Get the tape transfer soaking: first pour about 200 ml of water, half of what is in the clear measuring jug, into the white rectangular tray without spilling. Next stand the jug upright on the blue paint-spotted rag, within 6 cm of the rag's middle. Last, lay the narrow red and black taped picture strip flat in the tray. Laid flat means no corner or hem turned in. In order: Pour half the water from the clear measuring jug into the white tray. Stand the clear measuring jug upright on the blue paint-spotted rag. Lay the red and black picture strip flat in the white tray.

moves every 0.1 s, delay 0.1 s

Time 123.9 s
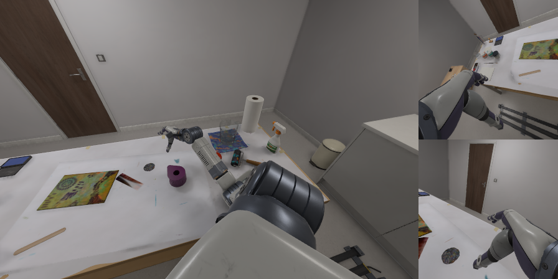C540 R432626392444583503450464579096t515488623i524605624m506607625r490540566l479539560e524630318 L345564227500600500583500444096t515512623i521394624m504394625r487393622l472396602e388559146 E444540

R453513465503488486500
R453513465503488486500
R454513465503488486500
R455514465502489486500
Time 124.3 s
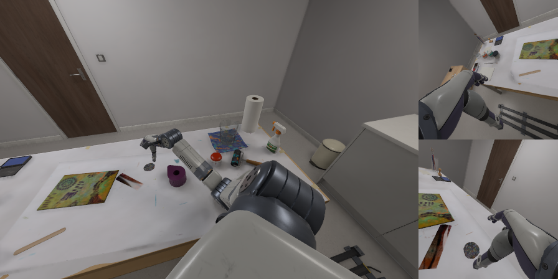C540 R414632377462592499431472567096t515488623i524605624m506607625r490540566l479539560e513628321 L345564227500600500583500444096t515512623i521394624m504394625r487393622l472396602e388559146 E444540

R455515465502489486500
R456517467503489486500
R460521470503489486500
R466527475503489487500
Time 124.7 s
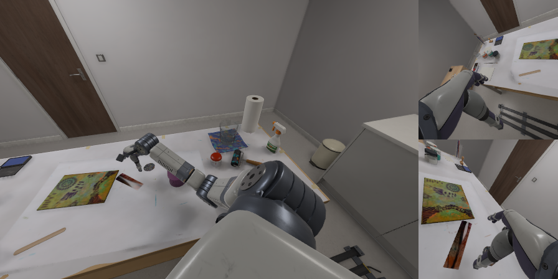C540 R397639364481598498418485555096t515488623i524605624m506607625r490540566l479539560e498623321 L345564227500600500583500444096t515512623i521394624m504394625r487393622l472396602e388559146 E444540

R475533482502490489500e479489502
R484536489502492491500e489490506
R492536495502494493500
R497531499501496495500
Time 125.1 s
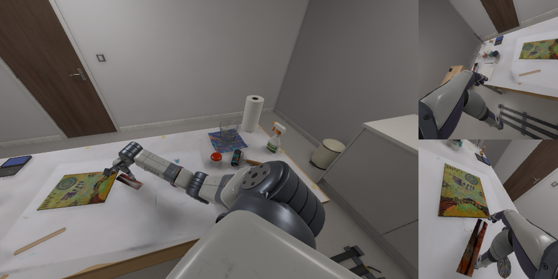C540 R390655359497600500410497543096t515488623i524605624m506607625r490540566l479539560e491619322 L345564227500600500583500444096t515512623i521394624m504394625r487393622l472396602e388559146 E444540

R499522500501497497500
R499510500
R499504499500499499500
hold
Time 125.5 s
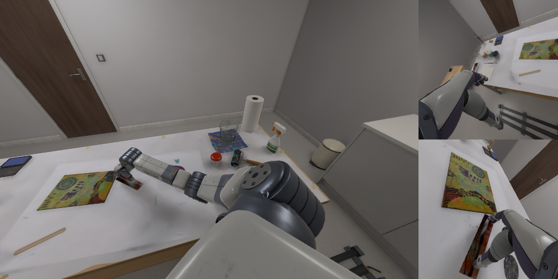C540 R390659359499600500409499541096t515488623i524605624m506607625r490540566l479539560e490619322 L345564227500600500583500444096t515512623i521394624m504394625r487393622l472396602e388559146 E444540

R500500500
hold
hold
R500501500
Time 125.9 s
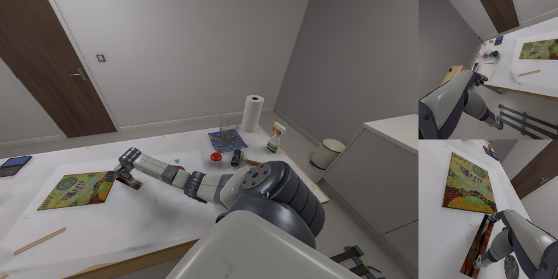C540 R390659358499600500409499541096t515488623i524605624m506607625r490540566l479539560e490619322 L345564227500600500583500444096t515512623i521394624m504394625r487393622l472396602e388559146 E444540

R500505500
R500509500
R500509500
R500507501
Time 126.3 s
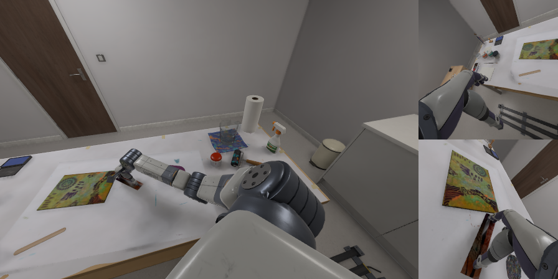C540 R390662358499600500409499541096t515488623i524605624m506607625r490540566l479539560e490619321 L345564227500600500583500444096t515512623i521394624m504394625r487393622l472396602e388559146 E444540

R500505501
R500504500
hold
hold
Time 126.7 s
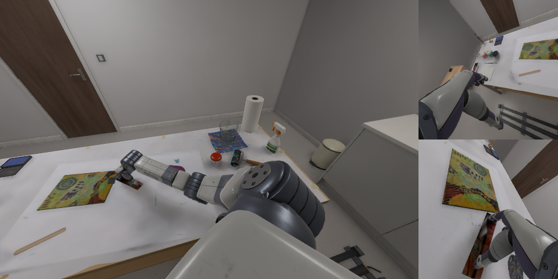C540 R389663359498600500409498541096t515488623i524605624m506607625r490540566l479539560e490619321 L345564227500600500583500444096t515512623i521394624m504394625r487393622l472396602e387559146 E444540

Rm501500500
hold
hold
Rm501500501
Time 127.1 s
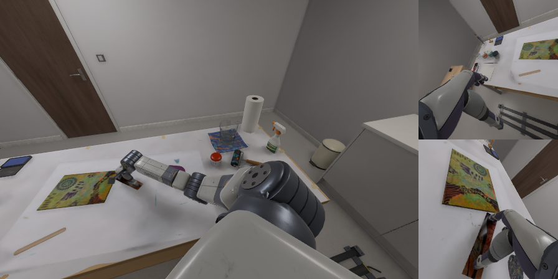C540 R390663359498600500409498541096t515488623i524605624m506606625r490540566l479539560e490619321 L345564227500600500583500444096t515512623i521394624m504394625r487393622l472396602e387559146 E444540

hold
hold
hold
hold
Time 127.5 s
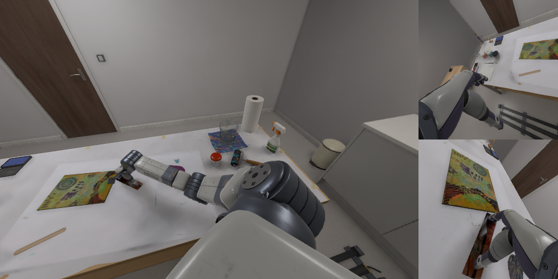C540 R389663359498600501409498541096t515488623i524605624m506606626r490540566l479539560e490619321 L345564227500600500583500444096t515512623i521394624m504394625r487393622l472396602e387559146 E444540

hold
hold
Rm501500500
hold
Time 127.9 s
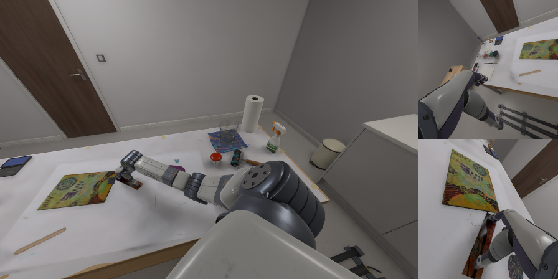C540 R389663359498600501409498541096t515488623i524605624m506606626r490540566l479539560e490619321 L345564227500600500583500444096t515512623i521394624m504394625r487393622l472396602e387559146 E444540

hold
hold
hold
hold
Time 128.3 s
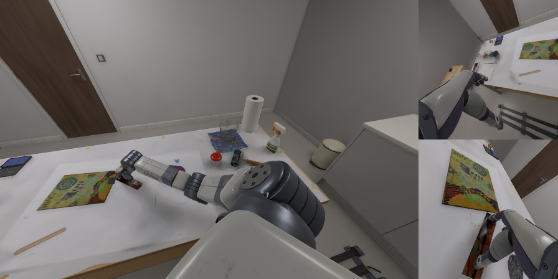C540 R390663359498600501409498542096t515488623i524605624m506606625r490540566l479539560e490619321 L345564227500600500583500444096t515512623i521394624m504394625r487393622l472396602e387559146 E444540

hold
hold
hold
hold
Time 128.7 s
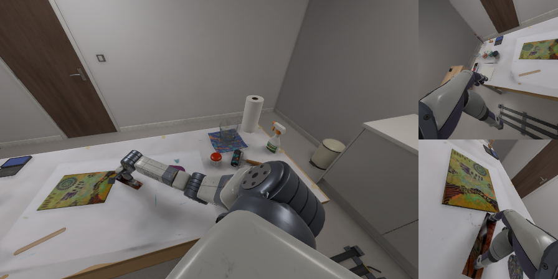C540 R390663359498600500409498542096t515488623i524605624m506606625r490540566l479539560e490619321 L345564227500600500583500444096t515512623i521394624m504394625r487393622l472396602e387559146 E444540

Rt501501500
hold
Rm501500500
hold
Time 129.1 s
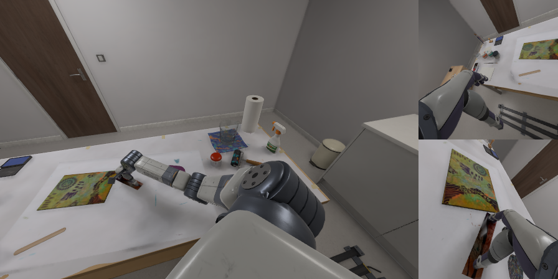C540 R389663359498600501409498541096t516488623i524605624m506606625r490540566l479539560e490619321 L345564227500600500583500444096t515512623i521394624m504394625r487393622l472396602e387559146 E444540

Rt501507502i498500499m498491500
Rt504526502i498494502m497481501
Ri498493502
Ri500496501m499482500
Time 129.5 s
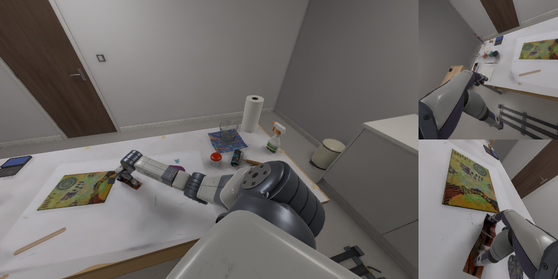C540 R389663359498600500409498541080t518502625i522600626m504593626r490540566l479539560e489619321 L345564227500600500583500444096t515512623i521394624m504394625r487393622l472396602e387559146 E444540

Ri500497501m500486500
Ri500496501
Ri500495501m500494500
Ri500499500
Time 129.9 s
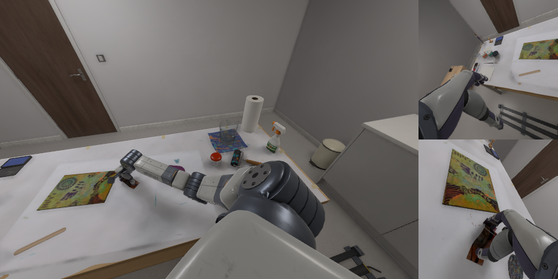C540 R389662359499600500409499541064t519509625i522595627m504581626r490540566l479539560e489619321 L345564227500600500583500444096t515512623i521394624m504394625r487393622l472396602e387559146 E444540

Ri500499500
Ri500498500
Ri500496500
hold
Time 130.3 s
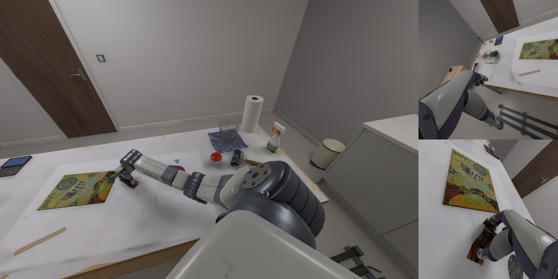C540 R389662359499600500409499541062t519509625i522593627m504580626r490540566l479539560e489619321 L345564227500600500583500444096t515512623i521394624m504394625r487393622l472396602e387559146 E444540

Ri500495500
Ri499494500
R500504500i499494500
R500502500i499494500
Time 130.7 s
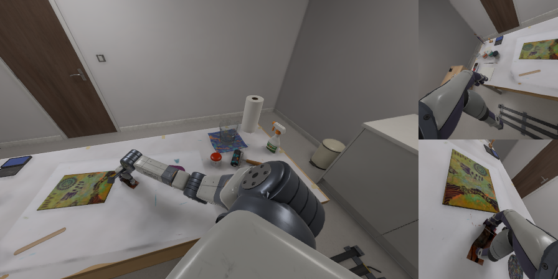C540 R389662359499600500409499541059t519510625i521587627m504579626r490540566l479539560e489619321 L345564227500600500583500444096t515512623i521394624m504394625r487393622l472396602e387559146 E444540

R500500500i500494499
R500496501
R501492501i500495499
R500487500i500497499
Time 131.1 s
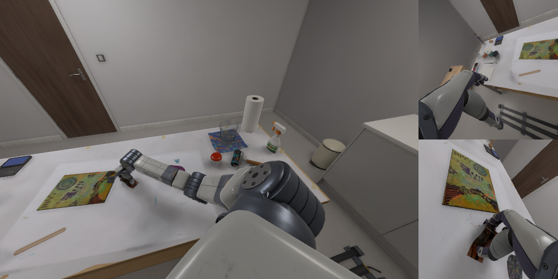C540 R390661359499600500409499541052t519514625i521582626m504579626r490540566l479539560e490619321 L345564227500600500583500444096t515512623i521394624m504394625r487393622l472396602e388559146 E444540

R500486499
R500486500
R500489500
R500492500
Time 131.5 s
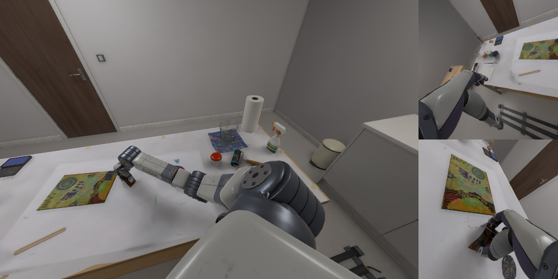C540 R390656359499600500409499541051t520514625i521579625m504579626r490540566l479539560e490618322 L345564227500600500583500444096t515512623i521394624m504394625r487393622l472396602e388559146 E444540

R500496500
hold
hold
hold
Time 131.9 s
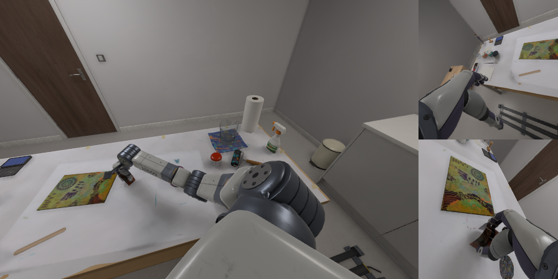C540 R390655359499600500409499541051t520514625i521579625m504579626r490540566l479539560e490618323 L345564227500600500583500444096t515512623i521394624m504394625r487393622l472396602e388559146 E444540

R500494500
R500486500
R499471500
R501461500
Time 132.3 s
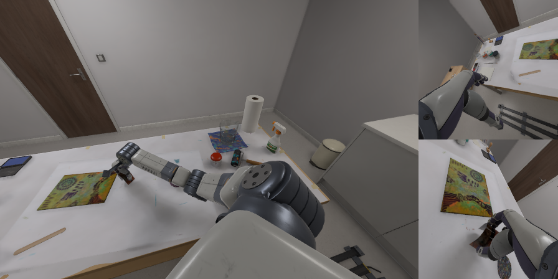C540 R390649359499600500409499541050t520514625i521579625m504579626r490540566l479539560e489617324 L345564227500600500583500444096t515512623i521394624m504394625r487393622l472396602e388559146 E444540

R511454500500499500500
R524459499500497500500
R540473498500495500500
R551488498500494500500
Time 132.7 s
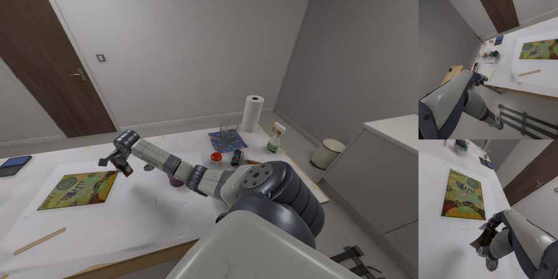C540 R398633358498600500408498538050t520514625i521579625m504579626r490540566l479539560e495616328 L345564227500600500583500444096t515512623i521394624m504394625r487393622l472396602e388559146 E444540

R558497498500493500500
R558499498500492500500
R558499497500492499500
R557499497499493499500
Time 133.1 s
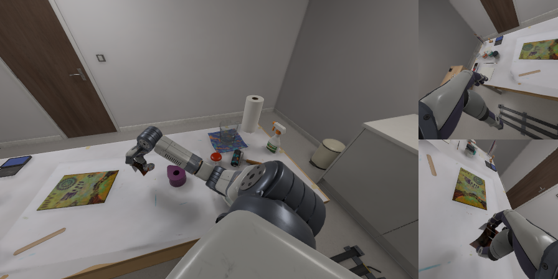C540 R421632357498600501404498529050t520514625i521579625m504579626r490540566l479539560e515621330 L345564227500600500583500444096t515512623i521394624m504394625r487393622l472396602e387559146 E444540

R558499497499493499500
R558499497499492500500
R559499497500492500500
R558499497500492500500e555495493
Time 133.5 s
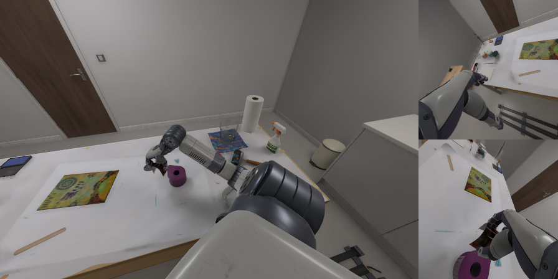C540 R444631356498600501402498519050t520514625i521579625m504579626r490540566l479539560e538621330 L345564227500600500583500444096t515512623i521394624m504394625r487393622l472396602e388559146 E444540

R558499497500492499500e553494489
R556500496499491499500
R557500495499491499500
R557500494500491500500
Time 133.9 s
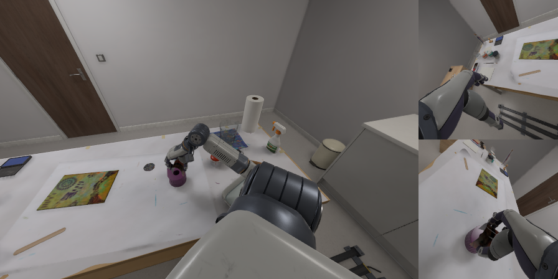C540 R468631354498600500400498507050t520514625i521579625m504579626r490540566l479539560e560618325 L345564227500600500583500444096t515512623i521394624m504394625r487393622l472396602e388559146 E444540

R557501494500491500500e542493472
R557501493500490499500e537495469
R557502492499489499500
R557502491499488499500
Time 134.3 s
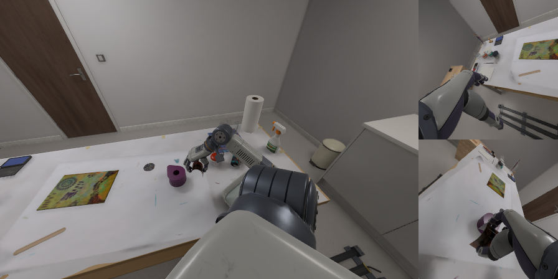C540 R493631351498600500400498491050t520514625i521579625m504579626r490540566l479539560e576615313 L345564227500600500583500444096t515512623i521394624m504394625r487393622l472396602e388559146 E444540

R556502490500488500500
R557503489500488500500
R556504487500487499500
R556504486499486499500
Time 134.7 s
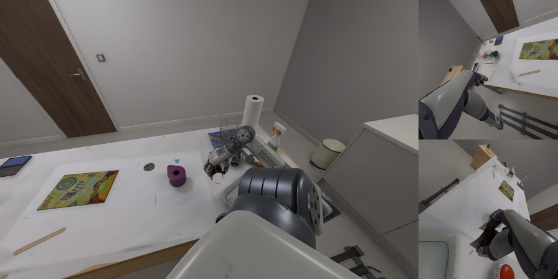C540 R513631347498600501403498476050t520514625i521579625m504579626r490540566l479539560e586612299 L345564227500600500583500444096t515512623i521394624m504394625r487393622l472396602e387559146 E444540

R557504486499485499500
R556505487499486499500
R554508486499486499500
R549513487499488500500
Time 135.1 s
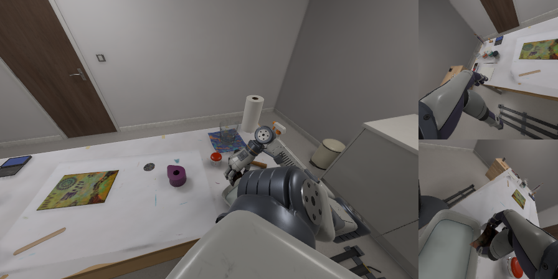C540 R535633341498600500410498456050t520514625i521579625m504579626r490540566l479539560e593607287 L345564227500600500583500444096t515512623i521394624m504394625r487393622l472396602e388559146 E444540

R538521490500490500500
R526529494500493499500
R513533497
R505532499
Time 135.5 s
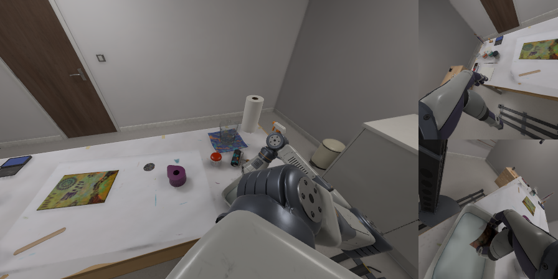C540 R547643338498600500415498447050t520514625i521579625m504579626r490540566l479539560e594606280 L345564227500600500583500444096t515512623i521394624m504394625r487393622l472396602e387559146 E444540

R501529500
R500526500500500500500
R500519500
R500512500
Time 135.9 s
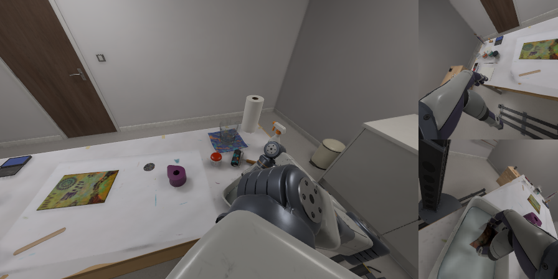C540 R547654338498600499415498447050t520514625i521579625m504579626r490540566l479539560e592608279 L345564227500600500583500444096t515512623i521394624m504394625r487393622l472396602e388559146 E444540

hold
hold
R500500500
hold
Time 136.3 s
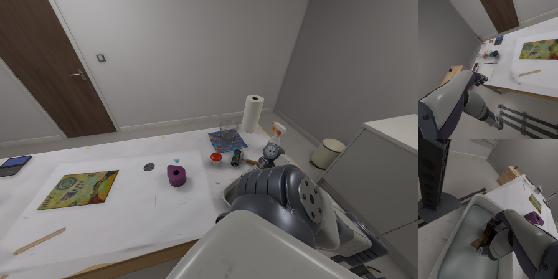C540 R547655338499600499415498447050t520514625i521579625m504579626r490540566l479539560e592609279 L345564227500600500583500444096t515512623i521394624m504394625r487393622l472396602e388559146 E444540

hold
Rt498483500i500513500m500516500
Rt497480500i499508501m500519501
Rt497480499i499507500m500519500
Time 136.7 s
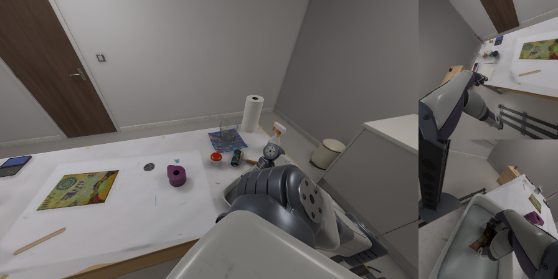C540 R547655338498600499415498447073t518502625i521588626m504591626r490540566l479539560e592609279 L345564227500600500583500444096t515512623i521394624m504394625r487393622l472396602e388559146 E444540

Rt498486498i500503501m500515499
Ri500504501
hold
Ri500506500
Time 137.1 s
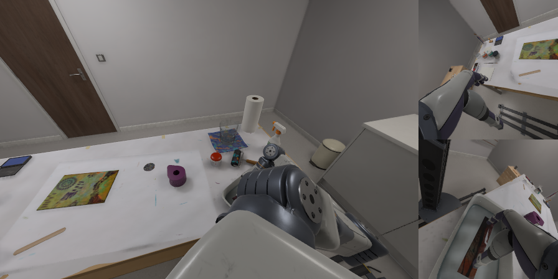C540 R547655338498600499415498447096t516488623i520592627m504606625r490540566l479539560e592609279 L345564227500600500583500444096t515512623i521394624m504394625r487393622l472396602e388559146 E444540

Ri500507499
Ri500508499
Ri501508498
Ri501507498
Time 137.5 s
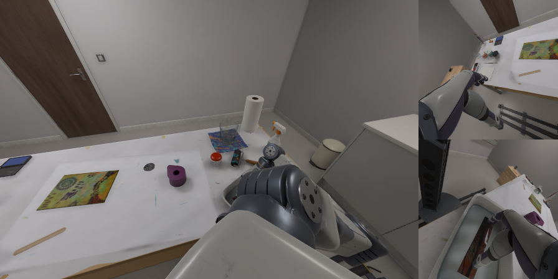C540 R547655338498600499415498447096t516488623i521602626m504606625r490540566l479539560e592609279 L345564227500600500583500444096t515512623i521394624m504394625r487393622l472396602e388559146 E444540

hold
hold
R500496500
R500491500
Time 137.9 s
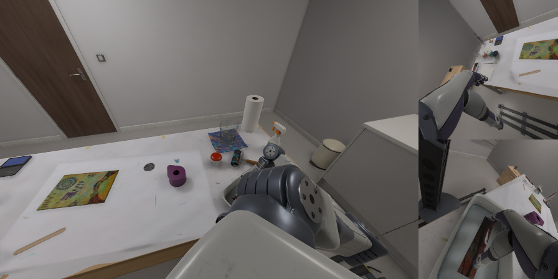C540 R547655338498600499415498447096t516488623i521606624m504606625r490540566l479539560e592609279 L345564227500600500583500444096t515512623i521394624m504394625r487393622l472396602e388559146 E444540

R500482500
R499474500
R498467502500502500500e503496505
R497463504500504500500
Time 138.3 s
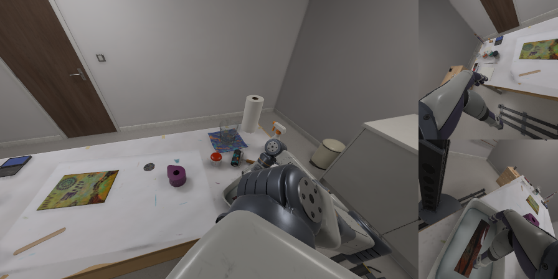C540 R547645338499600500415499448096t516488623i521606624m504606625r490540566l479539560e594607280 L345564227500600500583500444096t515512623i521394624m504394625r487393622l472396602e388559146 E444540

R494459509500508500500
R491458512500511500500
R489460513500512500500
R490464513499512500500
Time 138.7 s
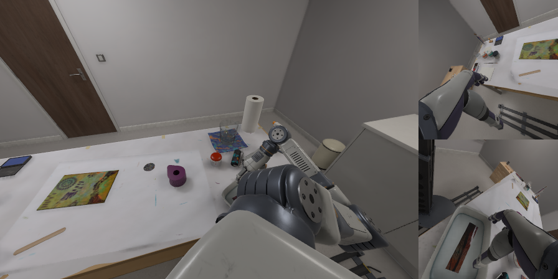C540 R544628342499600500408499460096t516488623i521606624m504606625r490540566l479539560e595605285 L345564227500600500583500444096t515512623i521394624m504394625r487393622l472396602e388559146 E444540

R492472511499510500500
R495482507500507500500
R498492503
hold
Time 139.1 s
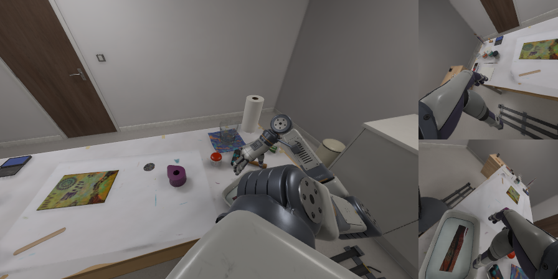C540 R541620345499600500405499470096t516488623i521606624m504606625r490540566l479539560e595604290 L345564227500600500583500444096t515512623i521394624m504394625r487393622l472396602e388559146 E444540

hold
hold
hold
hold
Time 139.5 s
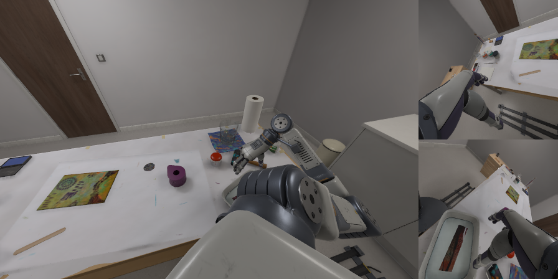C540 R541620345499600500405499469096t516488623i521606624m504606625r490540566l479539560e595604290 L345564227500600500583500444096t515512623i521394624m504394625r487393622l472396602e388559146 E444540

hold
hold
hold
hold
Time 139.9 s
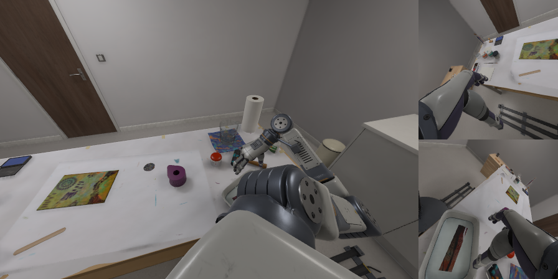C540 R541620345499600500405499469096t516488623i521606624m504606625r490540566l479539560e595604290 L345564227500600500583500444096t515512623i521394624m504394625r487393622l472396602e388559146 E444540

hold
hold
hold
hold
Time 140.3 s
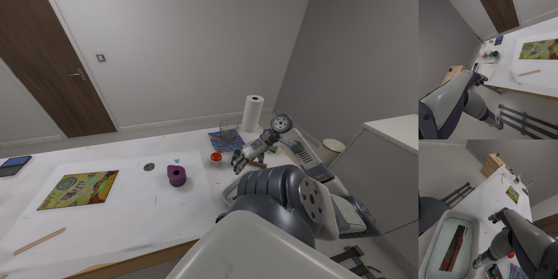C540 R542620345499600500405499469096t516488623i521606624m504606625r490540566l479539560e595604290 L345564227500600500583500444096t515512623i521394624m504394625r487393622l472396602e388559146 E444540

hold
hold
hold
hold
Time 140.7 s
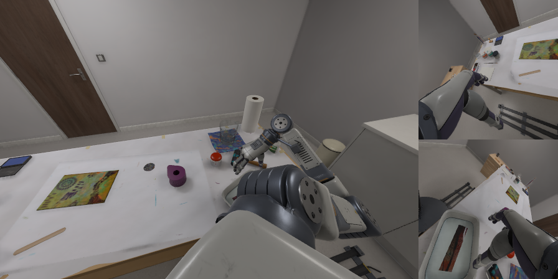C540 R542620345499600500405499469096t516488623i521606624m504606625r490540566l479539560e595604290 L345564227500600500583500444096t515512623i521394624m504394625r487393622l472396602e388559146 E444540

done
